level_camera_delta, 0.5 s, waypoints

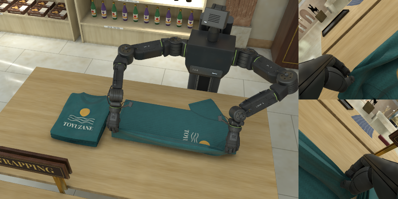R -160 1182 932, 2 100 8, -19 8 -98, 1, tips 14 29 104, 17 43 106, 7 42 105, -10 39 103, -23 40 92. L 415 1181 814, 1 100 8, 19 -8 98, 0, tips 18 -40 101, 16 -53 106, 2 -48 106, -11 -43 102, -24 -45 92. Base. Camera 2055, 1 71 70, 100 -1 0

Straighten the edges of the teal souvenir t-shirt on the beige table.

R492526460509500499499t503534481i498480490m497490495r500500500l500501500 L492526459509500498500t500478487i501522491m501511495r501500500l500501500
